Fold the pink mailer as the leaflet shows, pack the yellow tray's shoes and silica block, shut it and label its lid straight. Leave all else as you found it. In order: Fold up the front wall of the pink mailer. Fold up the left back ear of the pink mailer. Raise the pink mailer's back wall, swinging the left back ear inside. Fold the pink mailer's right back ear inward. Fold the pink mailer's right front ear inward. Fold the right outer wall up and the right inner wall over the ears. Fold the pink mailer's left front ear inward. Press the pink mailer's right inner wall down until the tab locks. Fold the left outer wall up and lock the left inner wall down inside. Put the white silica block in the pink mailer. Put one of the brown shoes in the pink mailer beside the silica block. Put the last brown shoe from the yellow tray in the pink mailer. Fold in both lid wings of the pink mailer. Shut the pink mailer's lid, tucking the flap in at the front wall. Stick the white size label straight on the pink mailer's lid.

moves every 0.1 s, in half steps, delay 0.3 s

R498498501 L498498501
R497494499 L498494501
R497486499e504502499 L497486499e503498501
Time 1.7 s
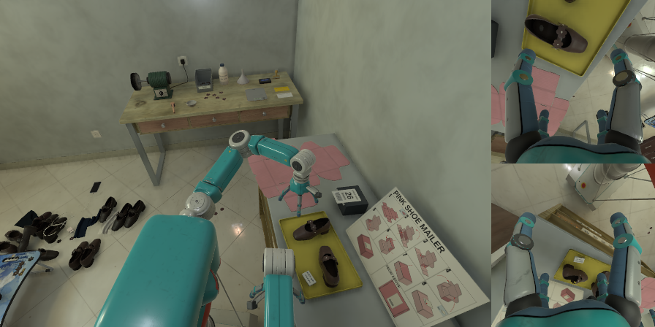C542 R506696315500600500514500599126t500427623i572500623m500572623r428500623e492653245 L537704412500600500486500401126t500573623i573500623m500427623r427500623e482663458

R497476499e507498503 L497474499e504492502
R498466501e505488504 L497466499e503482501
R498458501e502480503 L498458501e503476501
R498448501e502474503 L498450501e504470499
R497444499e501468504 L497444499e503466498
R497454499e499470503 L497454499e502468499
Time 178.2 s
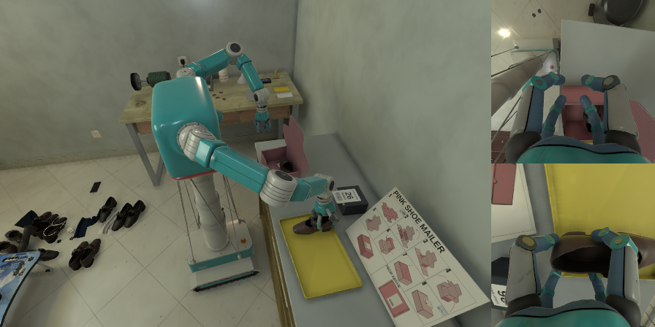C542 R567727405515598484425522563059t500464622i542500623m500536623r476500621e510640374 L507713556500600501554499584036t500525623i525500623m500475623r475500623e471618605

R456484575499536503500t500503499i480497495r516497493e522498533
R455486578501538502500i480497496r516497493
R454486579500538500500i480496496m499489498r516497493
R454488579500538500500i480496496m499489498r516496493
R455488578500540500500i480496496m499489498r516496494
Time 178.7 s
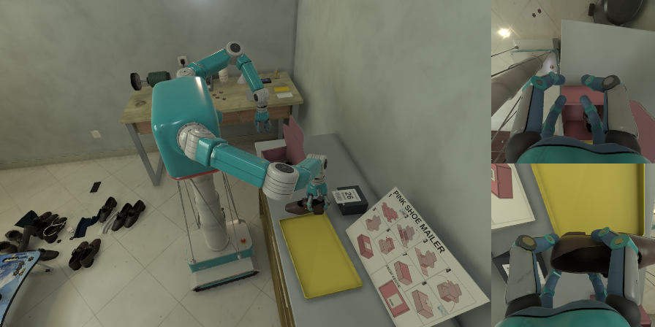C542 R559720421510598480444522580059t500464622i542500623m500536623r476500621e514637380 L507713556500600501554499584036t500525623i525500623m500475623r475500623e471618605

R455486578501540502500i480496495m499489497r516496493
R455488578501538502500i480495495m499489497r516496493
R458490578500538500500i480495495m499489497r516495493
R458492578500538500500i480495496m499489498r516495493e519512564
R459492580500538500500i480495496m499489498r516495493e516510564
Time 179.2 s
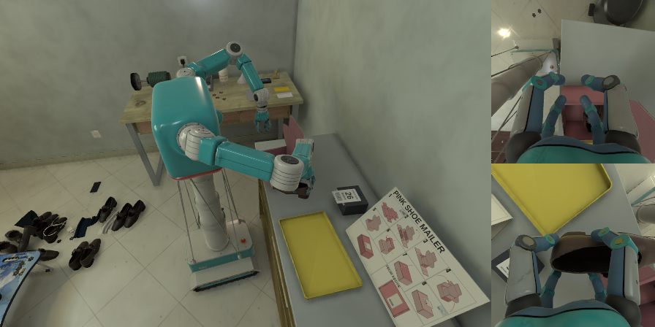C542 R546717445502598478479522595059t500464622i542500623m500536623r476500621e520641393 L507713556500600501554499584036t500525623i525500623m500475623r475500623e471618605

R461494579501538502500i480495496m499490498r516495493e513514566
R461496579501540502500i480495496m499490498r516495493
R463496578500540500500i480494496m499490498r516495493
R464498579500538500500t500503499i480494496m499490498r516495493
R465498578500536500500i480494496m499490498r516495493
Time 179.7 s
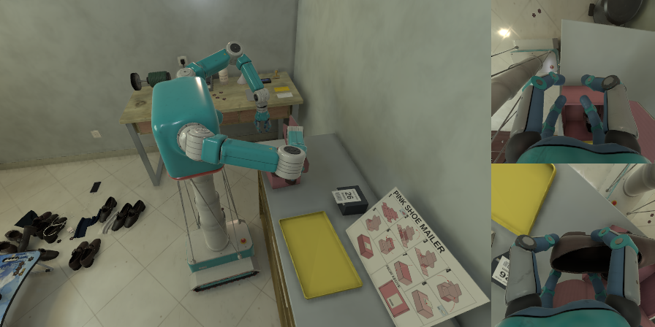C542 R536716464495598479510522597059t500465622i542500623m500537623r476500621e524645410 L507713556500600501554499584036t500525623i525500623m500475623r475500623e471618605

R466498575500536500500i480494496m499490498r516494493
R469498566500532500500i480494496m499490498r516494493
R477498552500526500500t500504500i480494496m499491498r516494493
R485498532502516499500i480494496m499491498r516494493
R493498514i480494496m499491498r516494493
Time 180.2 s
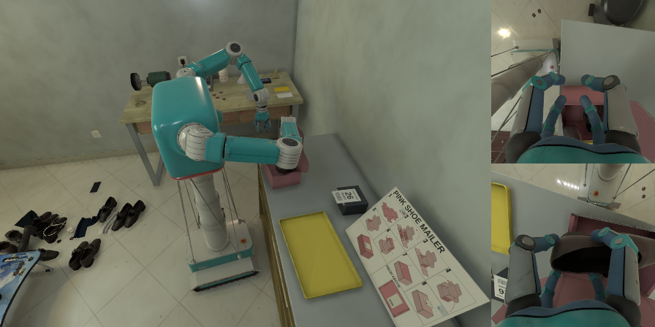C542 R527716485488597481543522588059t500465622i542500623m500537623r476500621e523649427 L507713556500600501554499584036t500525623i525500623m500475623r475500623e471618605

R497498502t500504499i480493496m499491498r516494493
R499496498500500500500i480493496m499491498r516494493
Ri480493496m499491498r516494493
R497502499500498500500i480493496m498491498r516494493
R497512499500490500500i480493496m498491498r516493493
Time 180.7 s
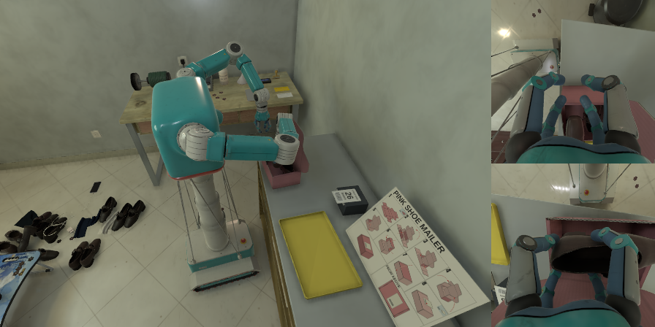C542 R525716491487598483551522583058t500465622i542500623m500537623r476500621e523650430 L507713556500600501554499584036t500525623i525500623m500475623r475500623e471618605

R498532497500488500500t500504499i480493496m498492498r516493493
R499554498i480493496m498492498r516493493
R497568499i480493496m498492498r516493493e489534512
R497572499t500505499i480493496m498492498r516493493e487534513
R500566500i480492496m498492499r516493493
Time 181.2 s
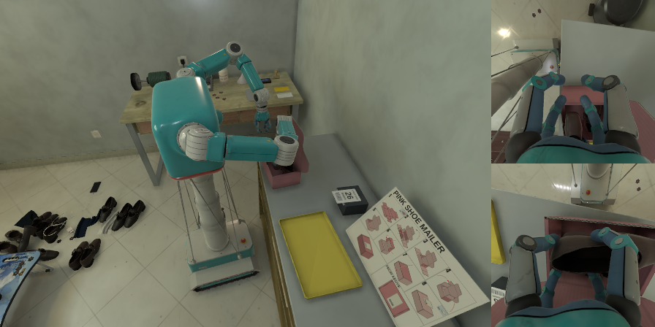C542 R525725491487597482546522586058t500465622i542500623m500537623r476500621e521654431 L507713556500600501554499584036t500525623i525500623m500475623r475500623e471618605

R497556499i480492496m498492499r516493493
R497542499i480492496m498492499r516493493
R497532499i481492496m498492498r516493493
R497520499t500502499i490497499m499496499r509497497
Rt500501500i500500501m500501500r501500500
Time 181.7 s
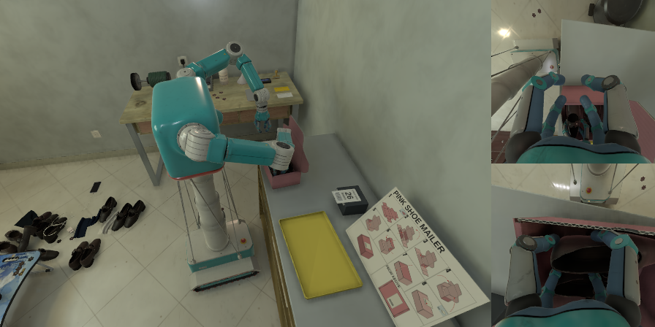C542 R525740491487597482546522586058t500465622i542500623m500537623r476500621e518662435 L507713556500600501554499584036t500525623i525500623m500475623r475500623e471618605

Rt500498500i501500500m500502500r499500500
R500500500t500497500i502500500m500503500r497500500
Rt500496500i503500499m500504500r497500500
Rt500492501i508500500m500509500r487500501
Rt500492501i510500500m500512500r480500501
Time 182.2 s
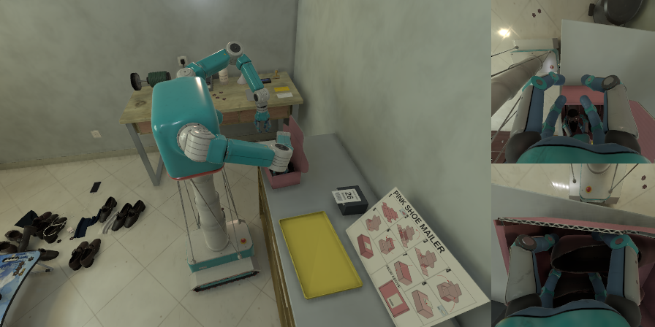C542 R525743491488598482546522586062t500463622i544500623m500538623r474500622e517664435 L507713556500600501554499584036t500525623i525500623m500475623r475500623e471618605

Rt500493501i511500500m500513500r483500501
Ri511500499m500513499r489500500
Ri511500498m500512499r495500500
Rt500499500i511500498
Ri511500498m500509499
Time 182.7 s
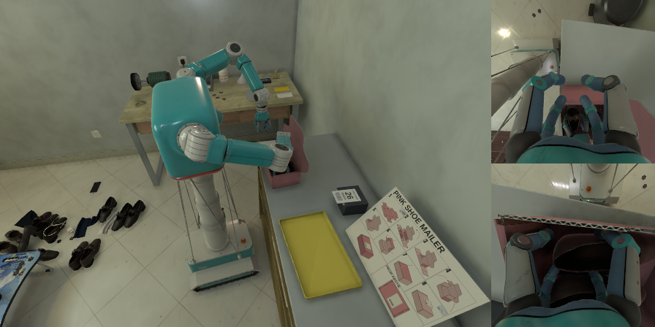C542 R525743491488598482546521586079t500454623i550500624m500547623r455500623e517664435 L507713556500600501554499584036t500525623i525500623m500475623r475500623e471618605

hold
Ri510500498
hold
Rm500504499
hold
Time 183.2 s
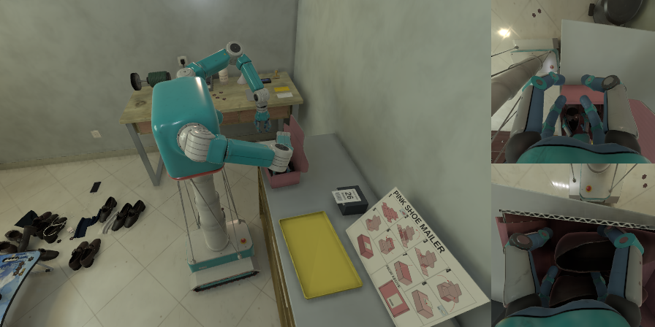C542 R525743491488598482546522586085t500453623i554500623m500551623r453500623e517664435 L507713556500600501554499584036t500525623i525500623m500475623r475500623e471618605

Ri506500499m500503500
Rt500503500i493500500m500496500r503500500
Ri489500500m500495500
Rm500495500
Ri495500500m500495500
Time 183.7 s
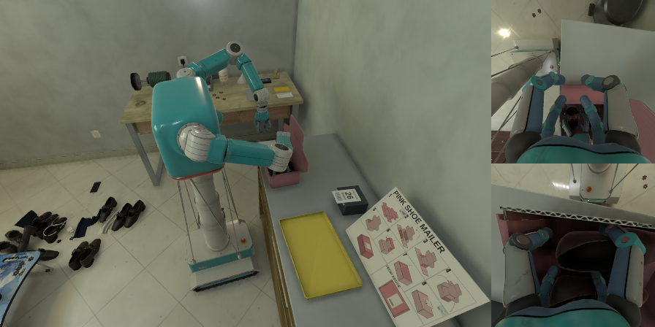C542 R525743491488598482546522586084t500454623i555500623m500551623r454500623e517664435 L507713556500600501554499584036t500525623i525500623m500475623r475500623e471618605

Rt500501500i498500500m500497500r503500500
Rt500507499i490500499m500489499r511500498
R501488497t500513497i481500497m500481497r519500496
R501470494t500499500i497500500m500498500r498500500
R499450496
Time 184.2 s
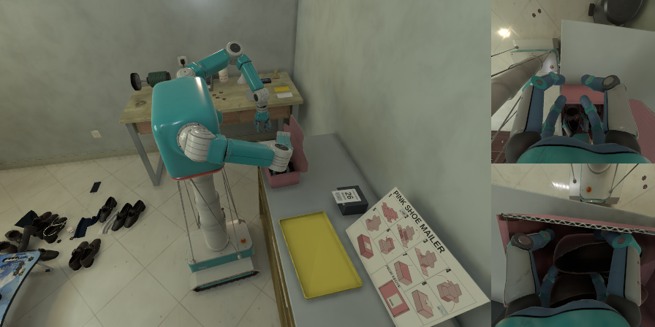C542 R525743491488598482546522586075t500457623i546500623m500545623r459500623e517664435 L507713556500600501554499584036t500525623i525500623m500475623r475500623e471618605

R501436497
R502434499
R500438500i498500500
R500454500i497500500
hold
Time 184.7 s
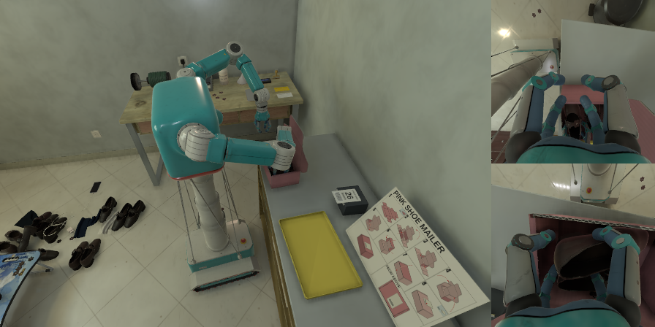C542 R525731490488598482546522586075t500457623i545500623m500545623r458500623e520658432 L507713556500600501554499584036t500525623i525500623m500475623r475500623e471618605

R497494499
Rm500498500
R497496499
Ri497500500m500497500
hold
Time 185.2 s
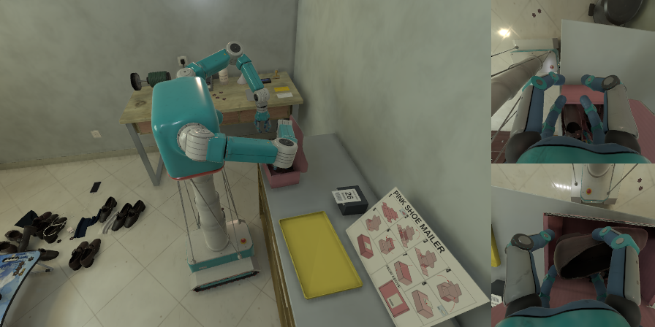C542 R525725490488598482546522586075t500457623i544500623m500545623r457500623e521655431 L507713556500600501554499584036t500525623i525500623m500475623r475500623e471618605

Ri497500501m500496501
hold
hold
hold
R496514501i496500499e498504504
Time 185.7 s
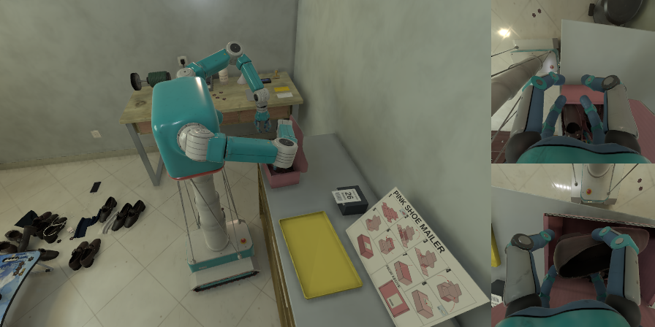C542 R525725490487598482546522586075t500457623i544500624m500544624r457500623e521655431 L507713556500600501554499584036t500525623i525500623m500475623r475500623e471618605

R494532502m500497499e494512506
R492540503
R494538502
R494532502m500496499
R495526503
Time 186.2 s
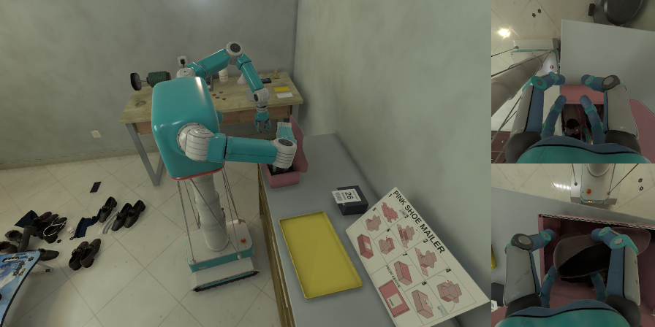C542 R525732491487597482546522586074t500457623i543500623m500544624r457500623e520657433 L507713556500600501554499584036t500525623i525500623m500475623r475500623e471618605

R496526505
R496526505i498500499
R496524505
R495522503t500496500i502500500m500501500r496500500
R497516502t500494500i505500500m500505500r494500500
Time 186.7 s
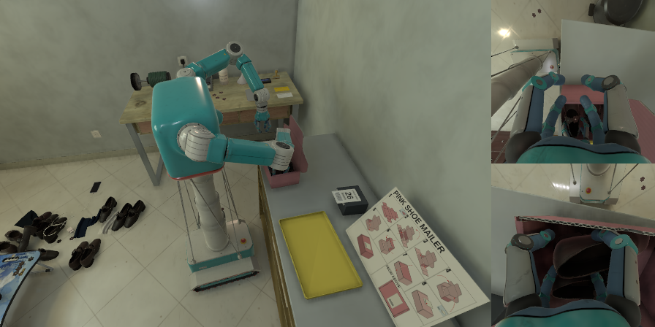C542 R524740492487597482546522586073t500457623i543500623m500543623r457500623e518662435 L507713556500600501554499584036t500525623i525500623m500475623r475500623e471618605

Ri506500500m500507500
Ri506500500m500507500
R499502498i506500500m500508500
Ri507500499m500508499
R499500498i507500499m500508499
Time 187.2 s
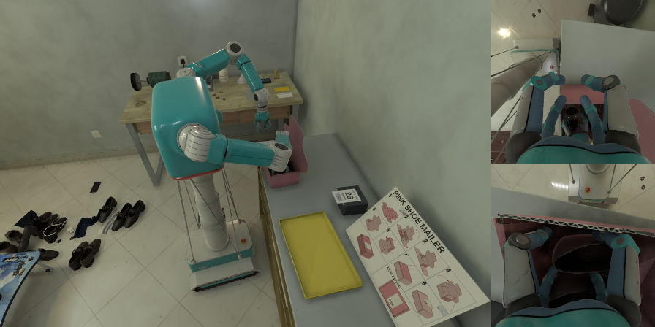C542 R524743492488598482546522586080t500451623i545500623m500544623r452500623e517664436 L507713556500600501554499584036t500525623i525500623m500475623r475500623e471618605

R500496493i508500499
R499494488m500507499
R501494490i508500500
Ri508500500
hold
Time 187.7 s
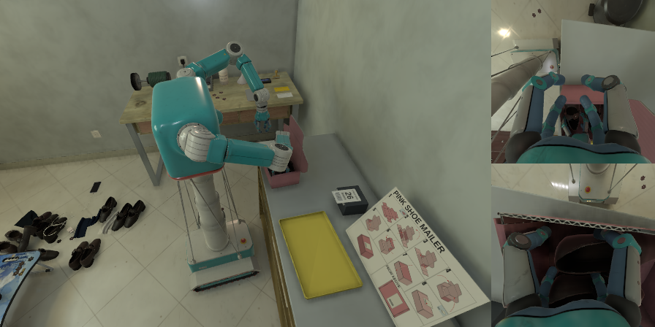C542 R524743491488598482546522586086t500451623i547500623m500550623r451500623e517664435 L507713556500600501554499584036t500525623i525500623m500475623r475500623e471618605

Rm500504500
R497496499i507500499
R498492497i506500499m500503500
R500484493m500502500
R501476494m500501500
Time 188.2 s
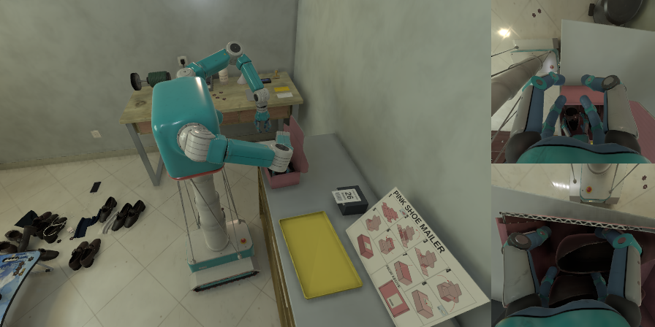C542 R524743490488598482546522586088t500451623i550500624m500552623r451500623e517664435 L507713556500600501554499584036t500525623i525500623m500475623r475500623e471618605

R499470496
R498468497i504500499
R499466498m500502500
R500460500i503500499
R501454497i502500500m500501500
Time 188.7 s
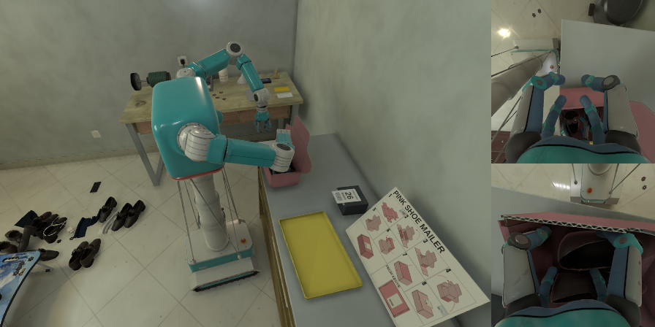C542 R524736489488598482546522586086t500451623i551500623m500550623r451500623e519661432 L507713556500600501554499584036t500525623i525500623m500475623r475500623e471618605

R501454497i497500500m500499500e511472491
R503458498i496500501m500498500e509472496
R502472499
hold
hold
